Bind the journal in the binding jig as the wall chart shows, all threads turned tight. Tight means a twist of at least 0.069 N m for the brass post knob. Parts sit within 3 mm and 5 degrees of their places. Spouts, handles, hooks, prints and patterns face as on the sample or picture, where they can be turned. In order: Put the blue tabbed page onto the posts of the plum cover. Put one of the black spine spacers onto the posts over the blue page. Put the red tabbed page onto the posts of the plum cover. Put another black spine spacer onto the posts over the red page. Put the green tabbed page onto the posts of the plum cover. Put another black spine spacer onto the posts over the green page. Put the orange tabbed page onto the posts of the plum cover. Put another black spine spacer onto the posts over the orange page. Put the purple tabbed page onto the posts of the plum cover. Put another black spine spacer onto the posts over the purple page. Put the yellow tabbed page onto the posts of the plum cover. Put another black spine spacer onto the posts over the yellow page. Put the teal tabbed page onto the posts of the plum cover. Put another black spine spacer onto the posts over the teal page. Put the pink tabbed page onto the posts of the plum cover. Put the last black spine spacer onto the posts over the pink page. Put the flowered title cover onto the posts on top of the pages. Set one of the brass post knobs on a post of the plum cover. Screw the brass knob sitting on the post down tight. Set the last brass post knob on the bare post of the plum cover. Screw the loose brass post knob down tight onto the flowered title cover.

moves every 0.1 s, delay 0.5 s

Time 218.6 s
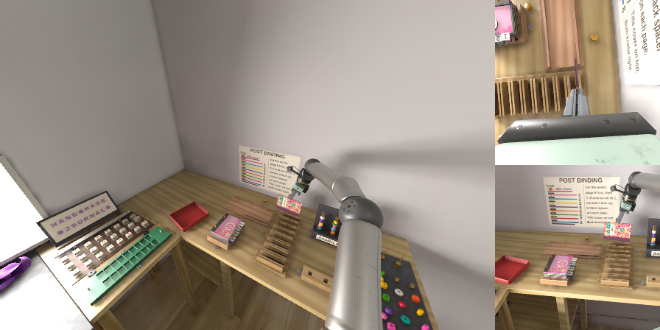C527 R557642435466592519549500587001e576580334

R465490487502517503500e484470480
R464494486502516502500
R466497485502516502500
R465499484502516502500
R467501483503516502500
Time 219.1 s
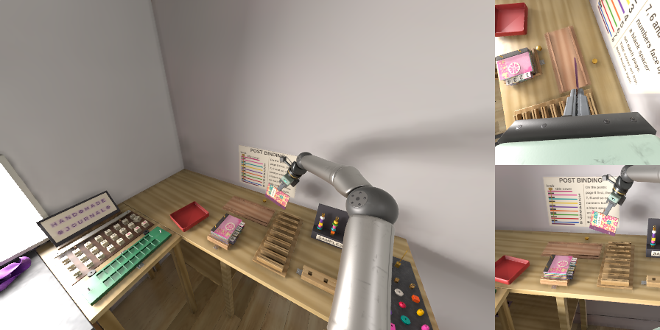C527 R539630433464587534569501572001e571562323

R469504482504516502500
R470505482504516503500
R471506482504515504500
R473508483505515505500
R475508484506514506500
